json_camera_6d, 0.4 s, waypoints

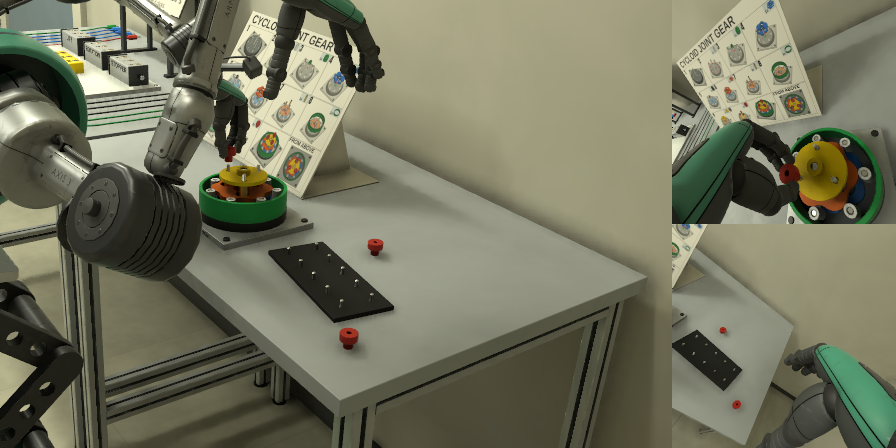R -24 -161 969, -7 91 41, 80 -20 57, 96, tips 15 -12 123, 21 106 124, 4 106 125, -13 107 122, -28 104 102. L -183 -131 1438, -6 91 41, -37 36 -85, 18, tips 15 -29 124, 24 -63 126, 6 -63 125, -10 -43 56, -22 -42 51. Base. Camera 1469, 7 -91 -41
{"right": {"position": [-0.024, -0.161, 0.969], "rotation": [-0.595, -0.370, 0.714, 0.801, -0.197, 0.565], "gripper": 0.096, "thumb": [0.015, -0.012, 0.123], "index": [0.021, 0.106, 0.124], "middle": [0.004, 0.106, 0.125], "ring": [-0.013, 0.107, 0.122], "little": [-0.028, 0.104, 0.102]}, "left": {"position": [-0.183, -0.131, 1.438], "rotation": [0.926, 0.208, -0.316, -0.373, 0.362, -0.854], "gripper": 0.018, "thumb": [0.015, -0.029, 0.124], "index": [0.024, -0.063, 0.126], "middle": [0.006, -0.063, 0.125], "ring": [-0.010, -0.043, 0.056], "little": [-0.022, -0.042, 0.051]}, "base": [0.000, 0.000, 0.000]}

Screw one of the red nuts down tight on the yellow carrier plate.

{"right": {"position": [-0.024, -0.161, 0.969], "rotation": [-0.595, -0.370, 0.714, 0.801, -0.197, 0.565], "gripper": 0.096, "thumb": [0.015, -0.012, 0.123], "index": [0.021, 0.106, 0.124], "middle": [0.004, 0.106, 0.125], "ring": [-0.013, 0.107, 0.122], "little": [-0.028, 0.104, 0.102]}, "left": {"position": [-0.184, -0.127, 1.444], "rotation": [0.925, 0.213, -0.316, -0.375, 0.361, -0.854], "gripper": 0.003, "thumb": [0.016, -0.043, 0.120], "index": [0.023, -0.056, 0.124], "middle": [0.006, -0.057, 0.123], "ring": [-0.011, -0.043, 0.056], "little": [-0.021, -0.041, 0.052]}, "base": [0.000, 0.000, 0.000]}
